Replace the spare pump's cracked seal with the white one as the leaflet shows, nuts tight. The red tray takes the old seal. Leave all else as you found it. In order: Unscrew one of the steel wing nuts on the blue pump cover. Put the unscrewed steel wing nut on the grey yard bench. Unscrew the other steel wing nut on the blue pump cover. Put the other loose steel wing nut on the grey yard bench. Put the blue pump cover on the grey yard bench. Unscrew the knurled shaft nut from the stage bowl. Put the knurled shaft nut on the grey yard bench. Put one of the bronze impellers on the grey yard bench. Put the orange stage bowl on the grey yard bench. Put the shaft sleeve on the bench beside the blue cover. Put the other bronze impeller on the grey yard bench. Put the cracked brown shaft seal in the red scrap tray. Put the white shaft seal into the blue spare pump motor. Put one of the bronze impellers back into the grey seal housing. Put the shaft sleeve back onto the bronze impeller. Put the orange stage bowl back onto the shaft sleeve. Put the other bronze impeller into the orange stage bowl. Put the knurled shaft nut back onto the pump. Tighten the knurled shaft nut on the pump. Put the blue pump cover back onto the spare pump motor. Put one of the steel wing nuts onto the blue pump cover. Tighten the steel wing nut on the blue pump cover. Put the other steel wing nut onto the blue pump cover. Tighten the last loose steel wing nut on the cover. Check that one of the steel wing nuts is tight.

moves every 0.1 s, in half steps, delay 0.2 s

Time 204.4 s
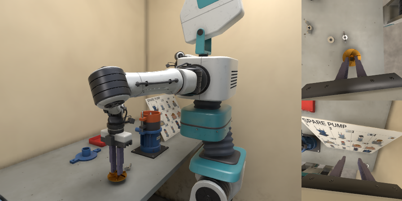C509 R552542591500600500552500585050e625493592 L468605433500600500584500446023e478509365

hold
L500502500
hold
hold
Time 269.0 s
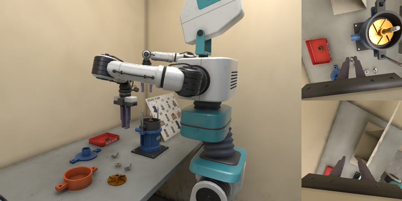C509 R495539601500600500596500472050e569481588 L471572507500600501584501446019e460492433

L576430505
L589446508e520456530
L592464508
L578482506
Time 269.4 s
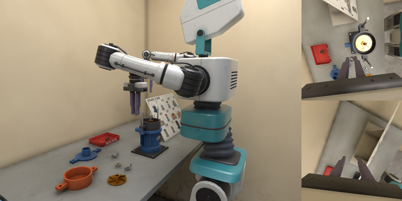C509 R495539601500600500596500472050e569481588 L486555508500600501584501446019e464483438

L556494506
L529498504
hold
hold
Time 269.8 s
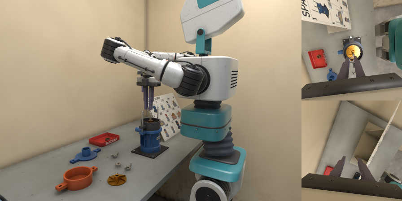C509 R495539601500600500596500472050e569480588 L502552510500600500584500446019e467479443

hold
L500510500
L502518499
L502520499
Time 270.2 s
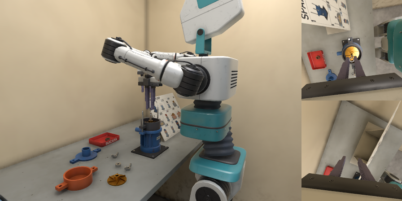C509 R495539601500600500596500472050e569480588 L502552510500600500584500446019e467480443

L500522500
L500530500
L499538498
L500538500
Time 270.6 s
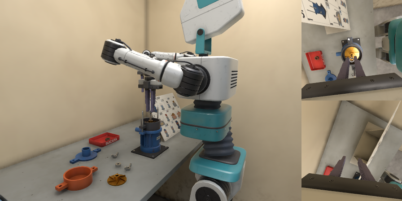C509 R495539601500600500596500472050e569480588 L502557510500600500584500446019e466482444

L497538500
L497528500
L497520500
hold
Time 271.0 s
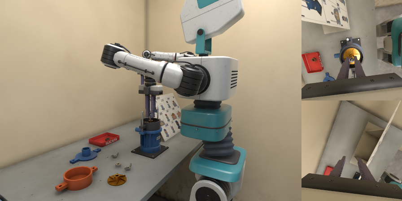C509 R495539601500600500596500472050e569480588 L503565510501600500584500446019e465486445

hold
hold
L497502500498500501521
hold
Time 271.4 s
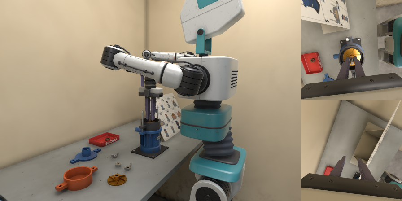C509 R495539601500600500596500472050e569480588 L503566510501600500584500446019e465487445

hold
hold
hold
hold
